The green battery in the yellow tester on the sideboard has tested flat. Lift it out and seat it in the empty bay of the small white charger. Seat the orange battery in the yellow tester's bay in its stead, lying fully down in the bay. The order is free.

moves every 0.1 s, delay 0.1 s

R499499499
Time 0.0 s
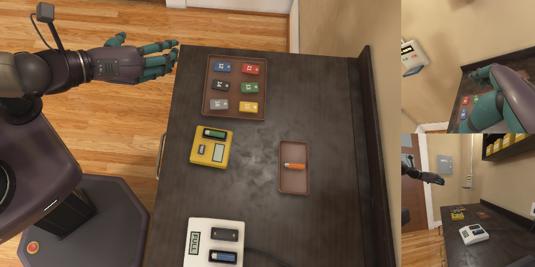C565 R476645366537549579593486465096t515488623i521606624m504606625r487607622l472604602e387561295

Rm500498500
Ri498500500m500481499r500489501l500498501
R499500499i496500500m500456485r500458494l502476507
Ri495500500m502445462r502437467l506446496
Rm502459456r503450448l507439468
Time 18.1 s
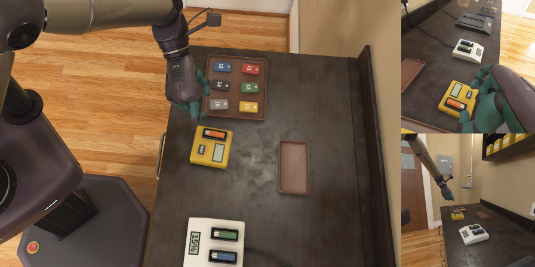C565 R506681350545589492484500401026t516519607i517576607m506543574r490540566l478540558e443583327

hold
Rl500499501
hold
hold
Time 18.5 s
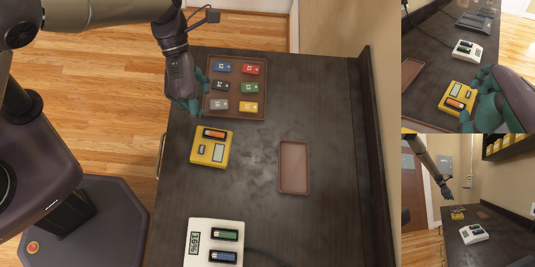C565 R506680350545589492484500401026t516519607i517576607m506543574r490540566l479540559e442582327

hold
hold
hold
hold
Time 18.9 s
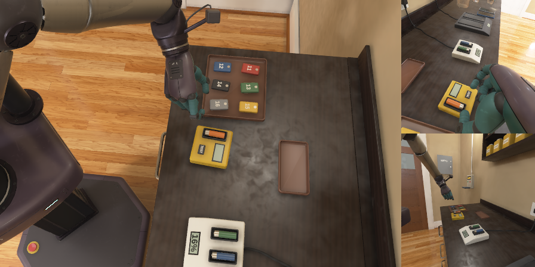C565 R506680350545589492484500401026t516519607i517576607m506543574r490540566l479539560e442582327

hold
hold
hold
hold
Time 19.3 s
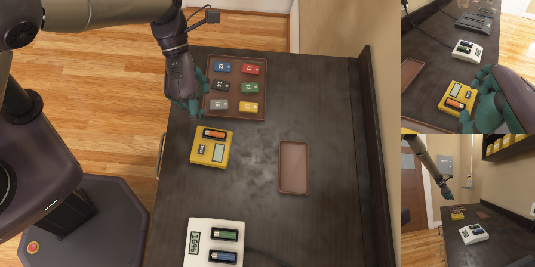C565 R506680350545589492484500401026t516519607i517576607m506543574r490540566l479539560e442582327

hold
hold
hold
hold
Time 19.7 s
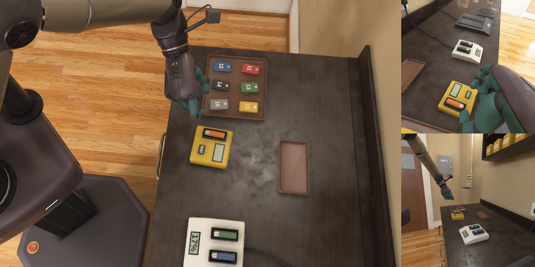C565 R506680350545589492484500401026t516519607i517576607m506543574r490540566l479539560e442582327

done
